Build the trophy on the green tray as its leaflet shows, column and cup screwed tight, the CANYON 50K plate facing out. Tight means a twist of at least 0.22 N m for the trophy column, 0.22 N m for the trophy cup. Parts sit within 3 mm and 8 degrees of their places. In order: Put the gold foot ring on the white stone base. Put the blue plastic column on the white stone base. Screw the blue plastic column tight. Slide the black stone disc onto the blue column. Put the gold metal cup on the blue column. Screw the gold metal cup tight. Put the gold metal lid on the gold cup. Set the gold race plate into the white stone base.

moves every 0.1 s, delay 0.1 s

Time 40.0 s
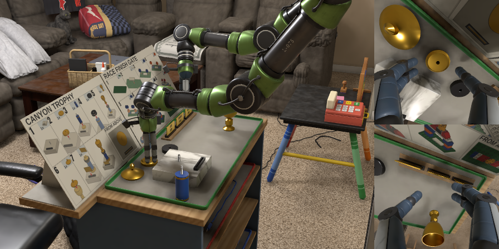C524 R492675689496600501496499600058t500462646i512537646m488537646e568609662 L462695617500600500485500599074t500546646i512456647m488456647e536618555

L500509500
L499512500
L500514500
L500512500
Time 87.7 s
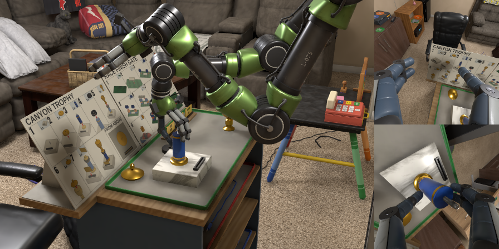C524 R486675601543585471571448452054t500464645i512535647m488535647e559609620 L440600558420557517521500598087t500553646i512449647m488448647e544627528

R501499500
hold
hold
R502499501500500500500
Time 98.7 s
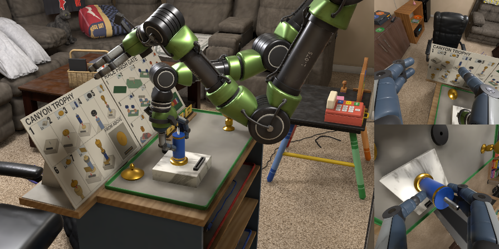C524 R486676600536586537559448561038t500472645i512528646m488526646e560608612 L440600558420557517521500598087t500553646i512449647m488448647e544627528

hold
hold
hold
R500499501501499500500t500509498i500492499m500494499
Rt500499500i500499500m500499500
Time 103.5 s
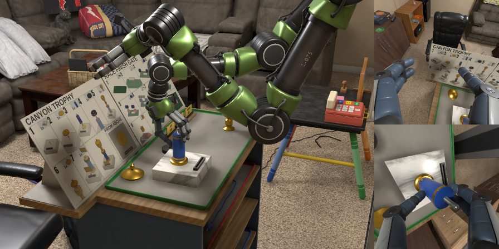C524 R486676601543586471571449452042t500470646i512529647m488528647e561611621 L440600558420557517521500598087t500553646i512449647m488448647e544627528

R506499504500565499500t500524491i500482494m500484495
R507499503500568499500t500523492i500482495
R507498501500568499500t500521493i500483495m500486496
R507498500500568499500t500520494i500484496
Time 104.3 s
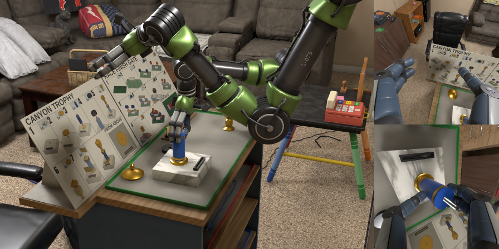C524 R487676602471586458452449429038t500472645i512528646m488526646e582625624 L440600558420557517521500598087t500553646i512449647m488448647e544627528

R504499495499568500500
R503499494499568500500
R502499494499568500500
R500499494499568500500
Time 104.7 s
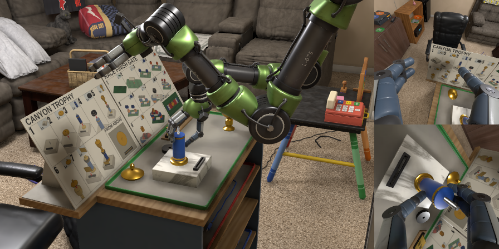C524 R488676601450586488417449478038t500472645i512528646m488526646e586626622 L440600558420557517521500598087t500553646i512449647m488448647e544627528

R499499494499568500500t500518495i500486496
R498499494499568501500
R497499495499568501500
R496499496499567501500
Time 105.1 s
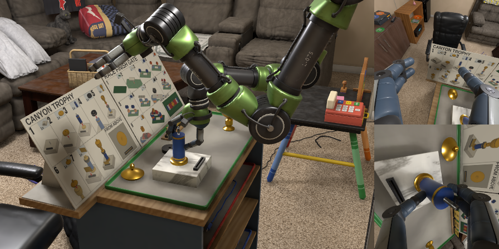C524 R488676600460586532432448552038t500472645i512528646m488526646e580623616 L440600558420557517521500598087t500553646i512449647m488448647e544626528

R496499497500561501500
R496499498500554501500
R496498499500549501500
R496498500500545501500
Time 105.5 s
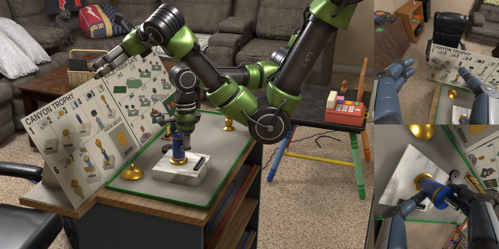C524 R487676600490586551483448584038t500472645i512528646m488527646e571617613 L440600558420557517521500598087t500553646i512449647m488448647e544626528

R497498501500540501500
R498499501500535501500
R499499501500527501500
R500499501501519501500t500516496i500487497
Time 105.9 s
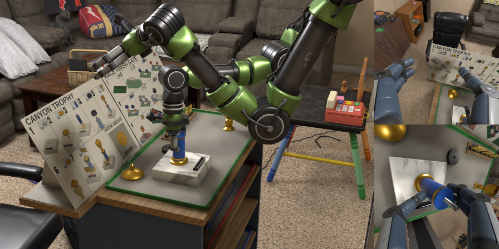C524 R487676600512586550519449584038t500473644i512527646m488527647e566613612 L440600558420557517521500598087t500553646i512449647m488448647e544627528

R501499501501511501500
Rt500514496i500488497
Rt500514497m500487496
Ri500489497
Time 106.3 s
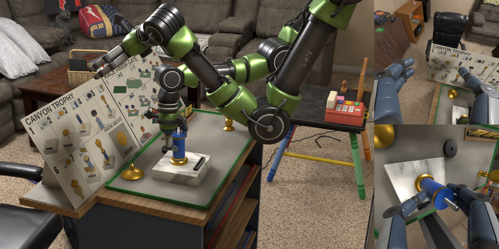C524 R486676600520586547532449580037t500473644i512527646m488528647e564611612 L440600558420557517521500598087t500553646i512449647m488448647e544627528

Rt500513497
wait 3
R502499501
hold
hold
R502499502501510500500
R501499502501518500500
R501499502502524500500
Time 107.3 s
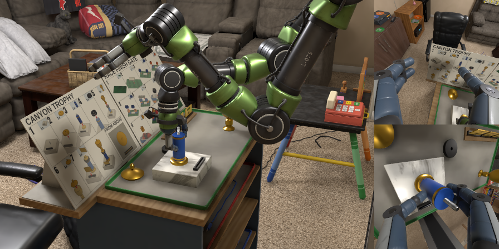C524 R486676600522586546536449578038t500473645i512527646m488528647e563611612 L440600558420557517521500598087t500553646i512449647m488448647e544627528

R500499502502525501500
R500499502502521501500
R501499502502516501500
hold
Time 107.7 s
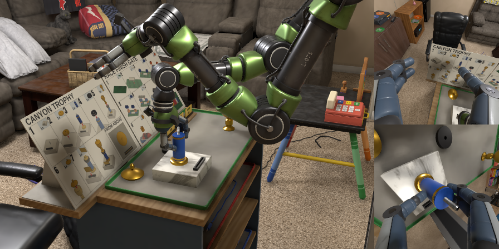C524 R486676600532586540553449568038t500473645i512527646m488528647e561609612 L440600558420557517521500598087t500553646i512449647m488448647e544627528

hold
hold
R503499500
hold
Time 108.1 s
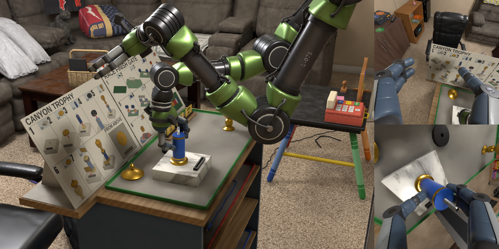C524 R486676600534586538558449564038t500472645i512527646m488528647e561609613 L440600558420557517521500598087t500553646i512449647m488448647e544627528

hold
Rt500507499i500495499m500493498
Rt500499500i500499500m500499500
Rt500498500i500502500m500501500
Rt500497500i500503500m500503500
Rt500497500i500504500m500504500
Rt500492501i500508500m500508500
Rt500483500i500516500m500514500
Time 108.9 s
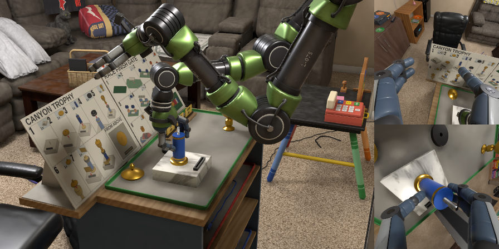C524 R486676600534586538558449563044t500469645i512530646m488531647e561609612 L440600558420557517521500598087t500553646i512449647m488448647e544627528

Rt500484500i500514500
Rt500490500
Rt500497500
Ri500501500
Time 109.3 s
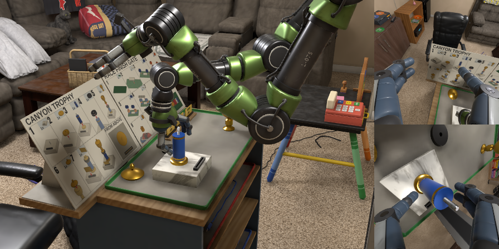C524 R486676600535586538558448563073t500453645i512544647m488543647e561608612 L440600558420557517521500598087t500553646i512449647m488448647e544627528

Rt500501500
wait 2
R501497501
R502494501
R502489501
R502482501
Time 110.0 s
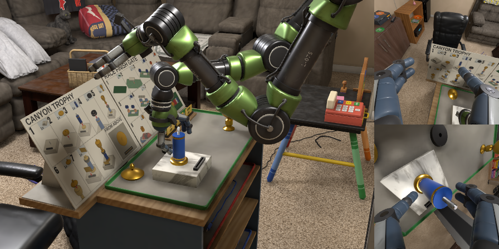C524 R486674600535586538558448563074t500454645i512545646m488544647e561609612 L440600558420557517521500598087t500553646i512449647m488448647e544627528

R501475501
R501469501
R500469506499501501500
R499472514497501502500
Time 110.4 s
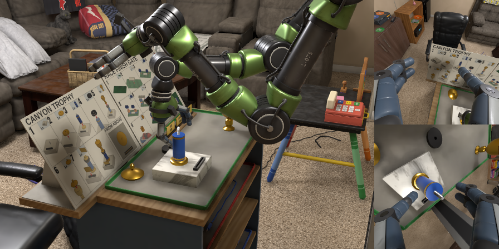C524 R486667600534586538558449563074t500454645i512545646m488544647e561609613 L440600558420557517521500598087t500553646i512449647m488448647e544627528

R496481528494502505500
R493493543491504508500
R491508555488505511500
R490522561486505513500
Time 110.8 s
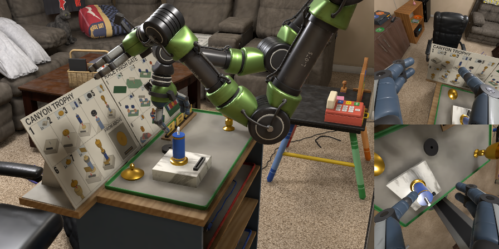C524 R484661610529591530564458565074t500454645i512545646m488544647e564612618 L440600558420557518521500598087t500553646i512449647m488448647e544627528

R491535560486506514500
R492545555486506515500
R494552545487506515500
R495556536488505515500
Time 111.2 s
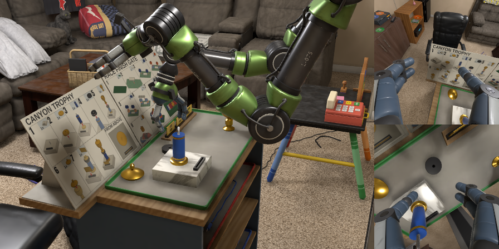C524 R480674630515598513573480565074t500454645i512545647m488544647e571618630 L440600558420557517521500598087t500553646i512449647m488448647e544627528

R497552526490505513500
R499543517493504510500
R500531509495502506500
R501518504
